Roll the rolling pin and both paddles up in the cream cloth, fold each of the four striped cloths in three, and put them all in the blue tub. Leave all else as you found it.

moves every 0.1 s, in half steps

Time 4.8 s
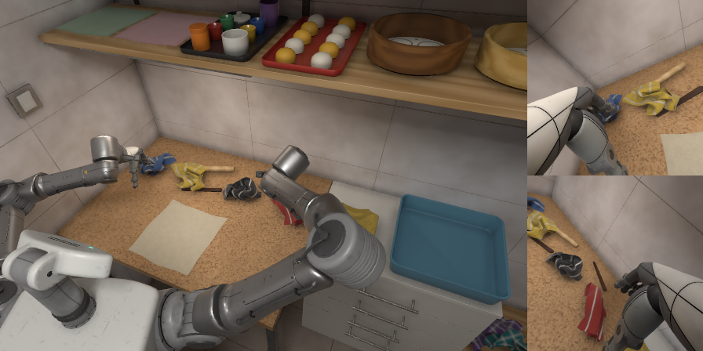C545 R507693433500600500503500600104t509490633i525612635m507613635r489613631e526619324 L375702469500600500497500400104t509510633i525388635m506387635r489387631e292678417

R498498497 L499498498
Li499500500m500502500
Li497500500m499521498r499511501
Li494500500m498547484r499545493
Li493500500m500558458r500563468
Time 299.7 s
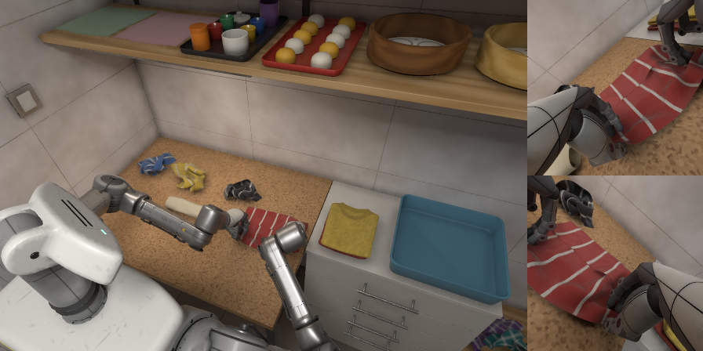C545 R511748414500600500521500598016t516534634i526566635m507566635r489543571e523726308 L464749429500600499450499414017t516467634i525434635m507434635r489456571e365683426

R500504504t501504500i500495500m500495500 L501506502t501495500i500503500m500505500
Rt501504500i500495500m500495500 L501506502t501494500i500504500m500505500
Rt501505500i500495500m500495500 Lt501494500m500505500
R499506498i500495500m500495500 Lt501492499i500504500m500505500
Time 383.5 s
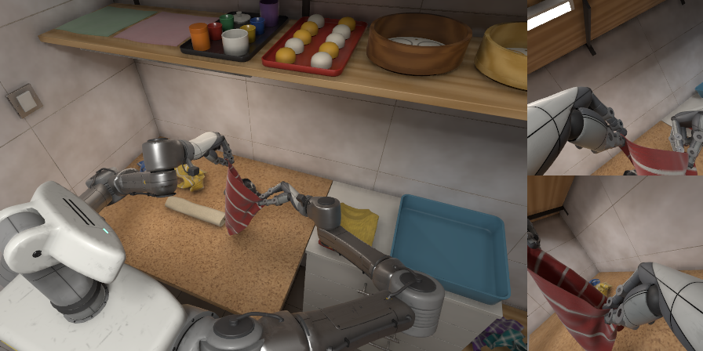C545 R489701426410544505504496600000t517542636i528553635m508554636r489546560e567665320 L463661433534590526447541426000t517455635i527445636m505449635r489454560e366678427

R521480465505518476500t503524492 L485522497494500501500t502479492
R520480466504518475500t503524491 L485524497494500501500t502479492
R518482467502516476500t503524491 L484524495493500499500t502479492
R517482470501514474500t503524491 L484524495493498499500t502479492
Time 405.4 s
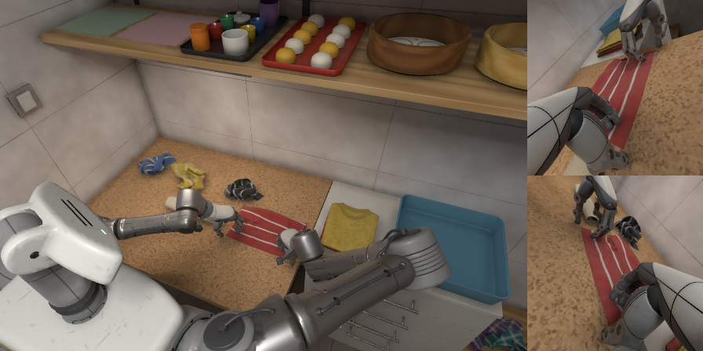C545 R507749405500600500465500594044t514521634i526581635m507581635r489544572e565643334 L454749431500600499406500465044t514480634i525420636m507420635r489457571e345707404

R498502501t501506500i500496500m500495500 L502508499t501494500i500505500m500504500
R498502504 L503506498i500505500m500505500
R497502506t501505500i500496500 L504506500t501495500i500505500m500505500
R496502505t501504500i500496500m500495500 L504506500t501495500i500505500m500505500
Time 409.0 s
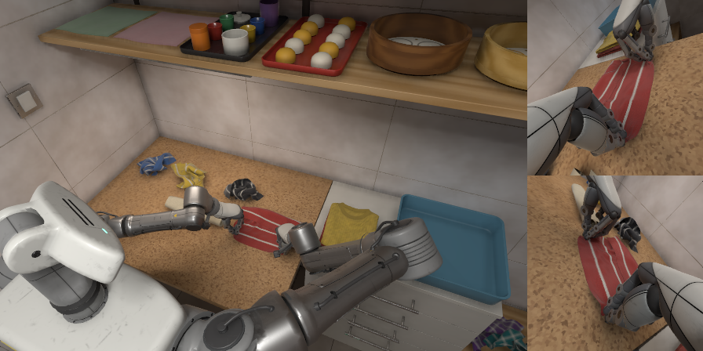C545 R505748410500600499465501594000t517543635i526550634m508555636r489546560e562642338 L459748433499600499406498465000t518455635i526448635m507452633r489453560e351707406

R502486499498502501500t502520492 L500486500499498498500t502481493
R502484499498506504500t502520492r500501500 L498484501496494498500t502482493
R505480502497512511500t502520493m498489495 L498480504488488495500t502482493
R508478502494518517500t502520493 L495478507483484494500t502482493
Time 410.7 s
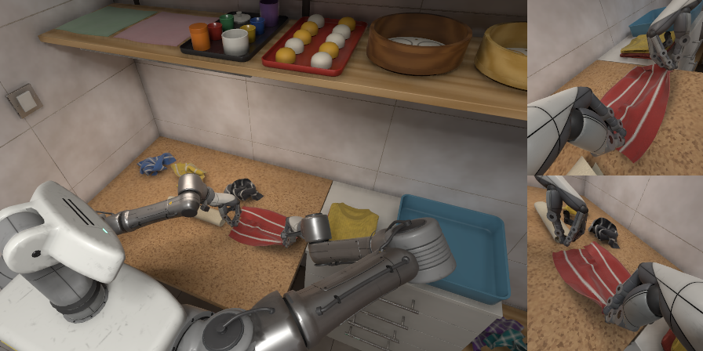C545 R508739411476597492488506599000t517543635i526550634m508555636r489547560e565636334 L458740435510597477417496445000t518455634i526445636m506447634r489456567e349707406

Rt502520492 L499498489511514503500t496522500i502479501m500478502r500500503
Rt502520492 L499498489513516502500t495528500i501473500m500477500r500500504
Rt502520492 L499500489512514505500i499481499m500479500
Rt502520492 L497500490512514505500t498510500i498489499
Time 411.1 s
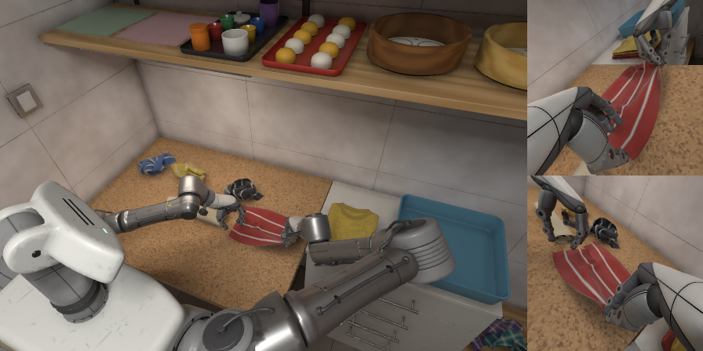C545 R508739411476597492488506599000t517543635i526550634m508555636r489547560e565636334 L458740434506599485412498453044t513480634i527419636m507421635r489456571e349706407

Rt502520492 L499500489511512503500
Rt502520492 L499500489510512501500
Rt502520492 L499498489508512502500
Rt502520492 L497500490508510502500
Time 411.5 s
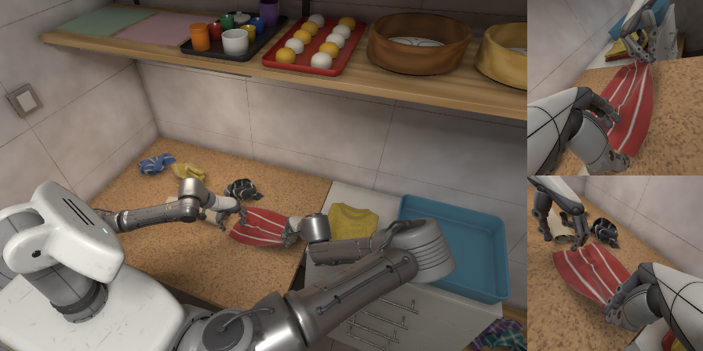C545 R508739411476597492488506599000t517543635i526550634m508555636r489547560e565636334 L458740432502600492408499461052t513483634i526415635m507415636r489456571e349705408

Rt502520493 L498500492508510502500
Rt502520493 L498502492506508503500
Rt502520493 L499500494506508503500
Rt502520492 L499500494505506502500
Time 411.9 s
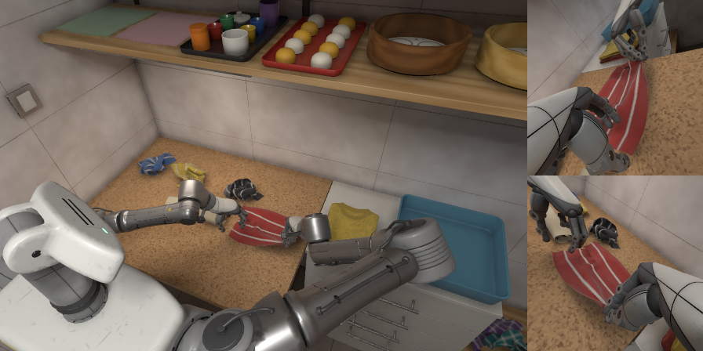C545 R508739411476597492488506599000t517543635i526550634m508555636r489547560e565636334 L458740431500600497406499467052t513483634i526415635m507415636r489456571e348704408

Rt502520492 L499500494504506500500
Rt502520492 L499502494503504501500
Rt502520492 L498502497503504501500
Rt502520492 L499502498
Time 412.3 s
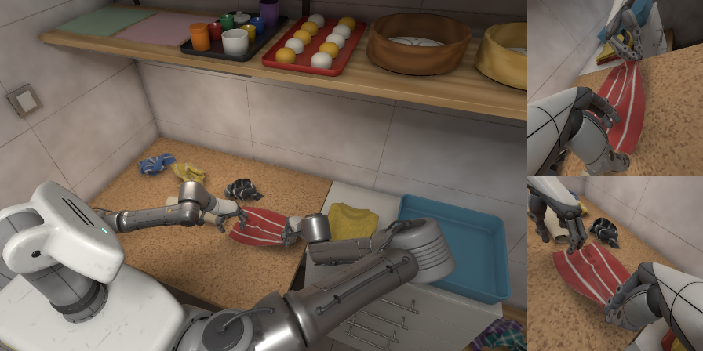C545 R508739411476597492488506599000t517543635i526550634m508555636r489547560e565636334 L458741431499600499405499470052t513483634i526415635m507415636r489456571e348704408

Rt502520492 L499506498
Rt502520492 L499514498
Rt502520492 L499522498
Rt502520492 L499530498
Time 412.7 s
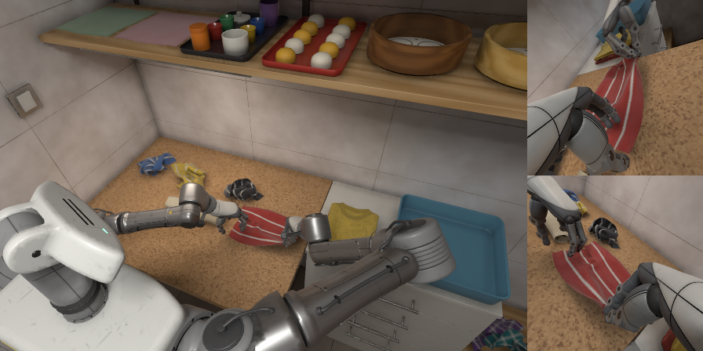C545 R508739411476597492488506599000t517543635i526550634m508555636r489547560e565636334 L458744431499600499404499470052t513483634i526415635m507415636r489456571e348705407

Rt502520493 L499528498
Rt502520493 L499516498
Rt502520493
Rt502520492
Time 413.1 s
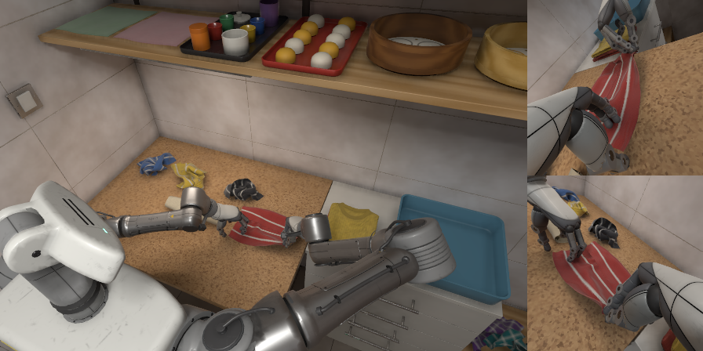C545 R508739411476597492488506599000t517543635i526550634m508555636r489547560e565636334 L458748431499600499404499470052t513483634i526415635m507415636r489456571e348707406

Rt502520492
Rt502520492
Rt502520492 L497502499
Rt502520492 L497506499
Rt502520492 L499506498
Rt502520492 L498508497
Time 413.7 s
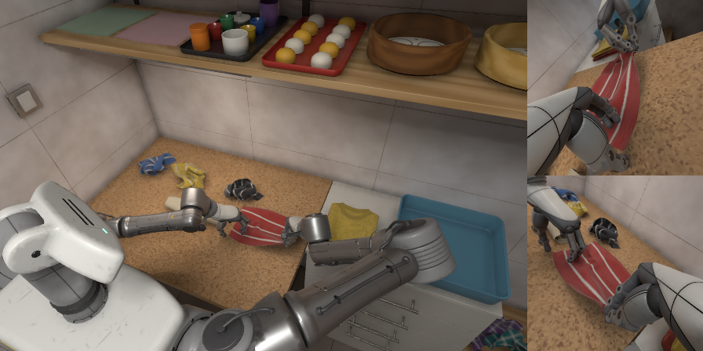C545 R508739411476597492488505599000t517543635i526550634m508555636r489547560e565636334 L458748431500600500404500470052t513483634i526415635m507415635r489456571e348707406

Rt502520492
Rt502520492
Rt502520493
Rt502520493 L499506498499500503500m501499500
Rt502520493
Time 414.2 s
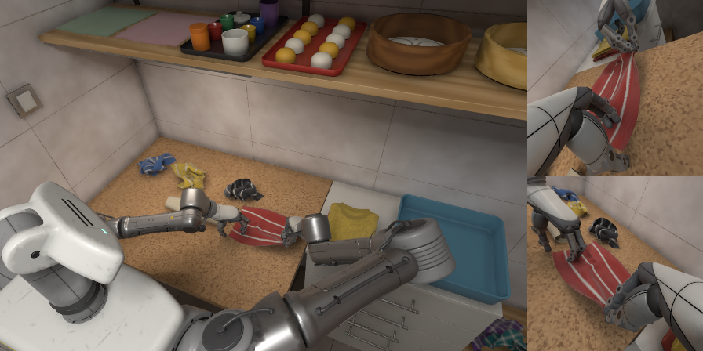C545 R508739411476597492488506599000t517543635i526550634m508555636r489547560e565636334 L458749431500600500405500470052t513483634i526416635m507415635r489456571e348707405

Rt502520492 Li500499500
Rt502520492 L496506498m500499501
Rt502520492 Lt501496500i500502501m500502501
Rt502520492 L502506499t501494500i500504501m500504501
Rt502520492 L504506500i500505500m500505500
Rt502520492 L504508500t501495500i500506500m500505500
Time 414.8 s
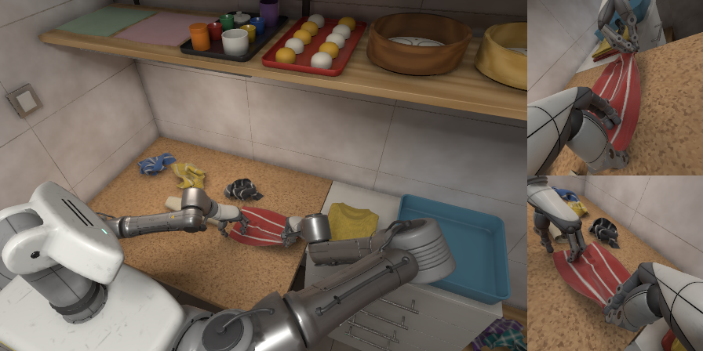C545 R508739411476597492488505599000t517543635i526550634m508555636r489547560e565636334 L459748431500600500405500470043t514478634i526419636m507419635r489456571e349707406

Rt502520492 L504508500t501495500i500506500m500505500
Rt502520492 L504506500m500505500
Rt502520492 Lt501495500i500505500m500505500
Rt502520493 L502508499t501495500i500505500m500505500
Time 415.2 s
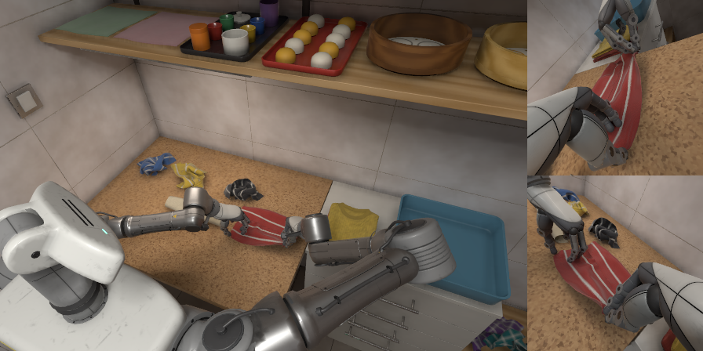C545 R508739411476597492488505599000t517543635i526550634m508555636r489547560e565636334 L460749431500600500405500470033t515474634i526424636m507424635r489456571e350707406

Rt502520493 L504506500t501495500i500505500m500505500
Rt502520493 L504506500t501495500i500505500m500505500
Rt502520492 L504508500t501495500i500505500m500505500
Rt502520492 L504506500t501495500i500505500m500505500
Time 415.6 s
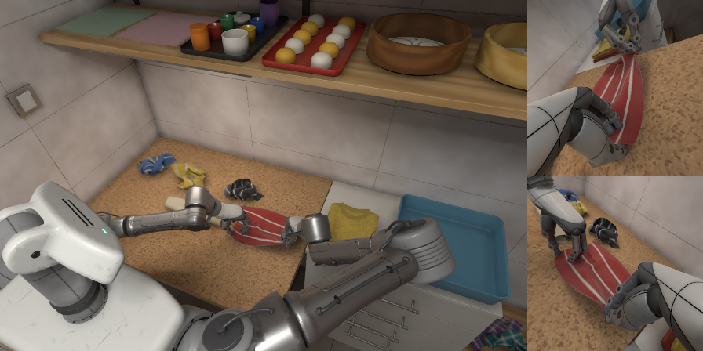C545 R508739411476597492488505599000t517543635i526550634m508555636r489547560e565636334 L461749432500600500405500470023t515469635i526429635m507430635r489456571e352707406

Rt502520492 L504506500t501494500i500505500m500505500
Rt502520492 L504506500t501493500i500506500m500505500
Rt502520492 L504506500t501492499i500505500m500505500
Rt502520492 L504506500t502490499i500506500m500505500
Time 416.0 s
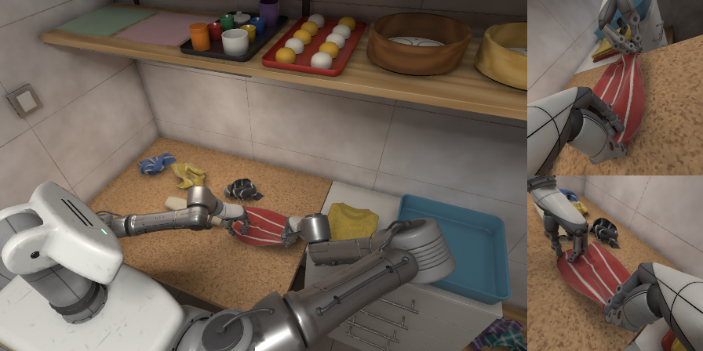C545 R508739411477597492488505599000t517543635i526550634m508555636r489547560e565636334 L462748432499600499405499470016t515469636i526436636m507437635r489456571e353707407

Rt502520492 L505506502t502489499i500506500m500505500
Rt502520492 Lt502490499i500507500m500505500
Rt502520492 Lt501493499i500506500m500505500
Rt502520493 Lt501491499i500507499m500506500
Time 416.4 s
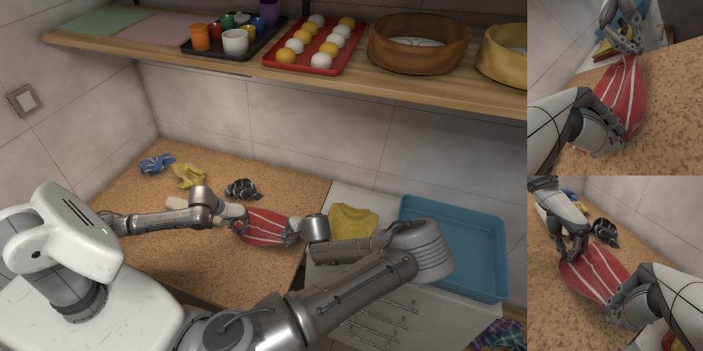C545 R508739411476597492488506599000t517543635i526550634m508555636r489547560e565636334 L464748433499600500405499470000t517458635i526442636m507443636r489456571e354707407

Rt502520493 Li500503499m500506500
Rt502520493 Lt501494500i499502499
Rt502520492 Lt501493498i498506498m499503498
Rt502520492 Lt502486495i497510497m499506496r500500497
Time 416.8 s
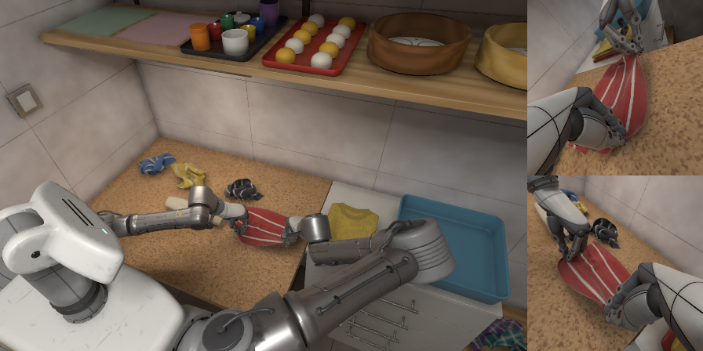C545 R508739411476597492488505599000t517543635i526550634m508555636r489547560e565636334 L463748433499600500405499470000t518455636i526444636m507447636r489456571e354707407

Rt502520492 L498506497t502480492i497513496m499509495
Rt502520492 Lt502480492r500500497
Rt502520492 Lt502481492r500500497
Rt502520492 Lt502481492r500500497
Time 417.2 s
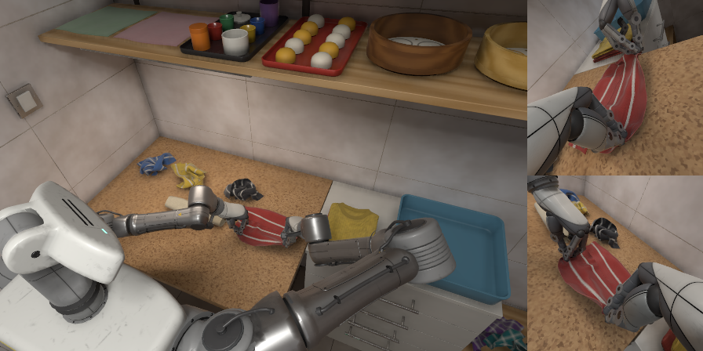C545 R508739411476597492488506599000t517543635i526550634m508555636r489547560e565636334 L463748433499600500405499470000t518453635i527448635m507449635r489456568e354707407

Rt502520492 L499500498t502481492r500500497
Rt502520492 L499502498t502481492r500500497
Rt502520492 L498504497t502481493r500499497
Rt502520493 L498502497t502481493r500499497
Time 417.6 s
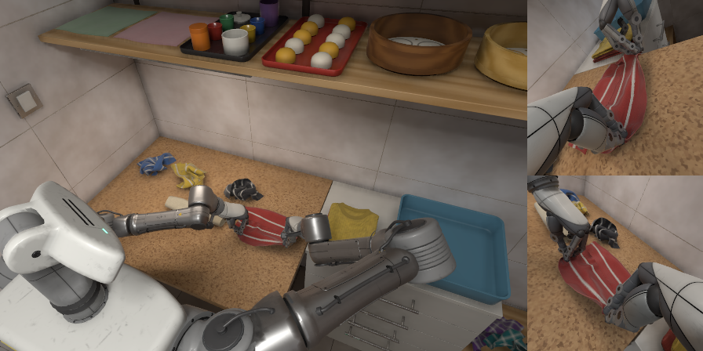C545 R508739411476597492488506599000t517543635i526550634m508555636r489547560e565636334 L463748433499600500405499470000t518453635i527448635m507451634r489456564e354707407

Rt502520493 L498500497t502481493
Rt502520493 L498496497t502481493r500499498
Rt502520492 L498492497t502481493
R499498498t502520492 L499490498t502481493m499506497r499499499
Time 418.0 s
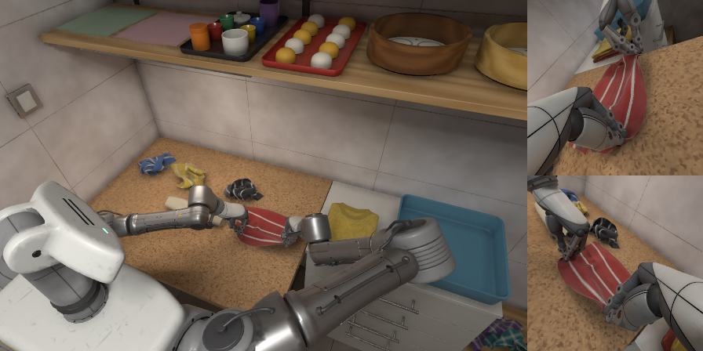C545 R508739411476597492488506599000t517543635i526550634m508555636r489547560e565636334 L463748432499600499405499470000t518453635i527447635m507451634r489455561e354707407

Rt502520492 L498486501497496499500t502481492r499499499
Rt502520492 L498484504494492497500t502481492
Rt502520492 L496482505488486495500t502481493
Rt502520492 L493482508484480495500t502481493
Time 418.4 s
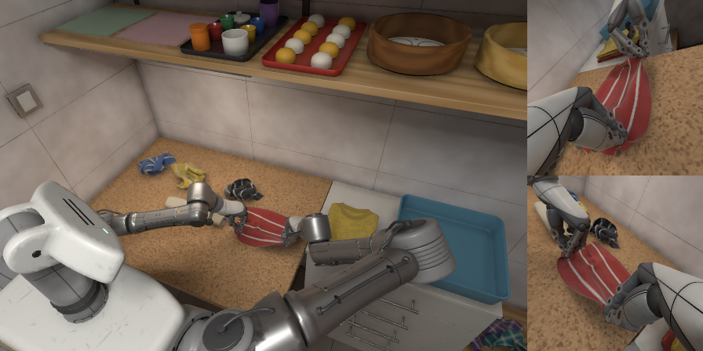C545 R508739411476597492488506599000t517543635i526550634m508555636r489547560e565636334 L463746433500600496406499467000t518452635i527447635m507451634r488454560e354706408

Rt502520492 L493480511481476495500t502481493
Rt502520492 L493480511481476495500t502481492
Rt502520492 L492480509481476495500t502481492
Rt502520493 L493484508484480495500t502481492
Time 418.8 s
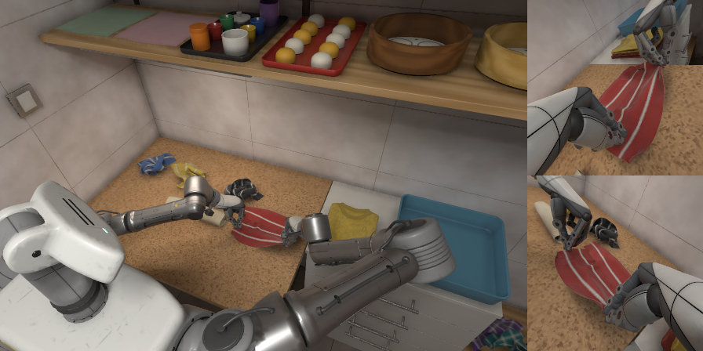C545 R508739411476597492488506599000t517543635i526550634m508555636r489547560e565636334 L462742435506598483412497452000t518452635i527447635m507451634r488454560e353707407

Rt502520493 L494488506488486495500t500501500i498498500m500494501r501501504
Rt502520492 L497494502494492497500t500502500i499497501m499493502r501502507
Rt502520492 Lt500502499r501502508
Rt502520492 L499498498r500501506
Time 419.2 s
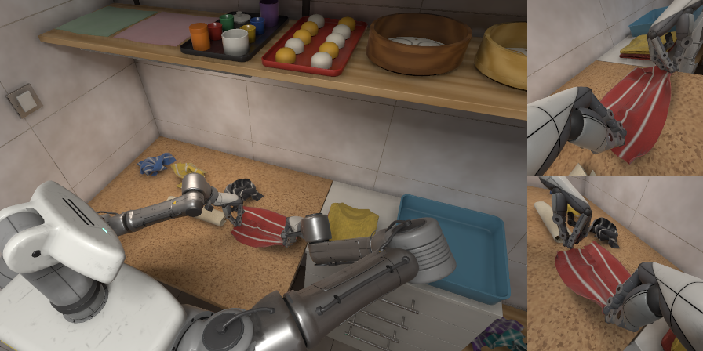C545 R508739411476597492488506599000t517543635i526550634m508555636r489547560e565636334 L461740436510597476417495444000t518454635i526445636m506448634r489455565e353708406

Rt502520492 Lt500500499i500500499m500498501r500501504
Rt502520492 Lt501496499i500502499m500501499r500500501
Rt502520492 Lt501492498i499503498m500503498r500500499
Rt502520492 L497498495506500503500t501496499i501496501m500499499r500500499
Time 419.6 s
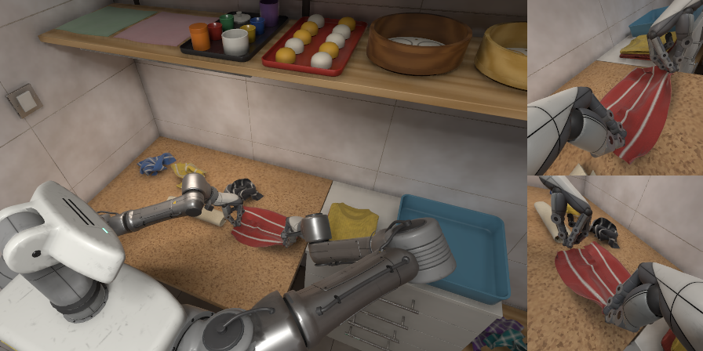C545 R508739411476597492488506599000t517543635i526550634m508555636r489547560e565636334 L462740436510597476417495444000t517456634i526447635m506445635r489456570e353708406

Rt502520493 L496498489512500505500t499508500i501488501m501489501r500500501
Rt502520493 L496498484515498506500t497519500i503480501m501482502r500500502
Rt502520492 L495500482516498507500t497520500i500484499m500481501r500500502
Rt502520492 L496498484515498506500i499486499
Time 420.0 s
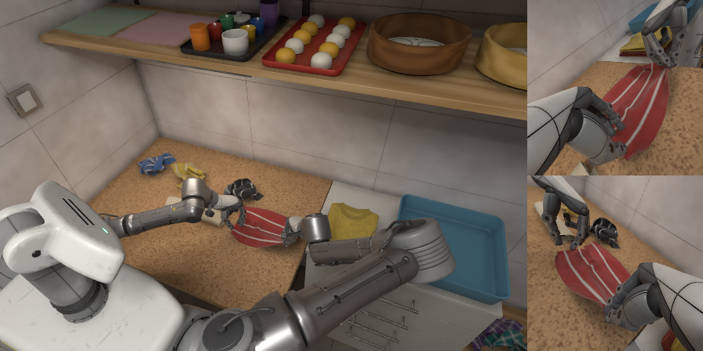C545 R508739411476597492488506599000t517543635i526550634m508555636r489547560e565636334 L461740434506599486418497443025t515470634i528430636m507429636r489456571e353709405

Rt502520492 L495500487513498506500
Rt502520492 L496500489512500505500
Rt502520492 L496500489510500506500t500499500i499500500
Rt502520492 L496500489509500504500t500499500
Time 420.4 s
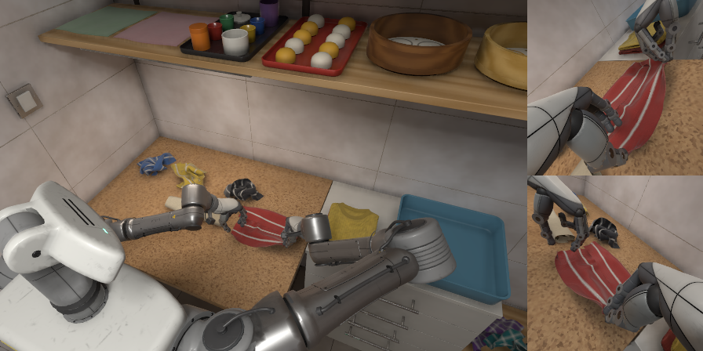C545 R508739411476597492488506599000t517543635i526550634m508555636r489547560e565636334 L460740432502600494418499442036t514475634i526423636m506424636r489456571e353710404

Rt502520492 L497500490508498502500m501500499
Rt502520492 L496502493506498503500
Rt502520493 L496502493506500503500
Rt502520493 L497502495
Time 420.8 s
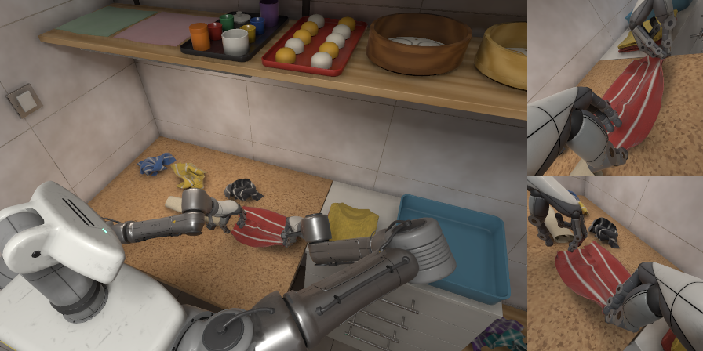C545 R508739411476597492488506599000t517543635i526550634m508555636r489547560e565636334 L459741431500600500419500442034t514474634i525424636m507424635r489456571e353711403

Rt502520493 L498502497
Rt502520492 L499510498
Rt502520492m498489494 L499518498
Rt502520492 L499528498
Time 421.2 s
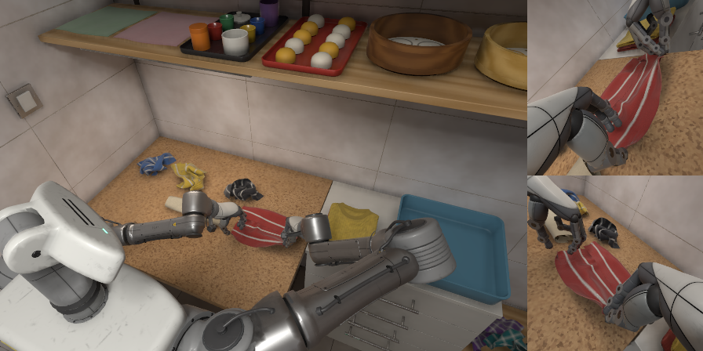C545 R508739411476597492488506599000t517543635i526550634m507555636r489547560e565636334 L459743430500600500419500442034t514474634i525424636m507424635r489456571e353712402

Rt502520492 L499532498
Rt502519492 L497526499
Rt502519492
Rt502519493
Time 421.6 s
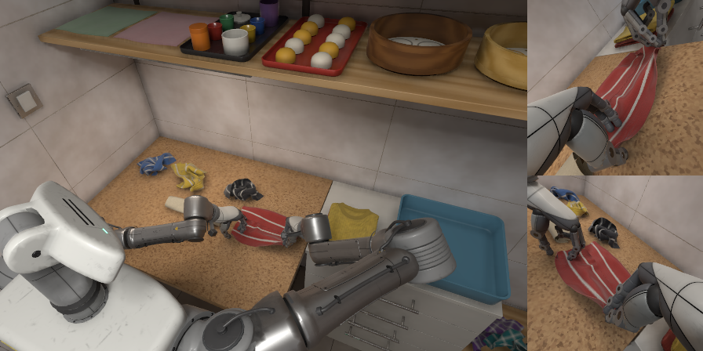C545 R508739411476597492488506599000t517544635i526551634m507555636r489547560e565636334 L459748430500600500419500442034t514474634i525424636m507424635r489456571e353714400

Rt502519493 L499498498
Rt502519493
Rt502519493 L499500498
Rt502519493 L499502498
Rt502519493 L499506498
Rt502519493 L499506498
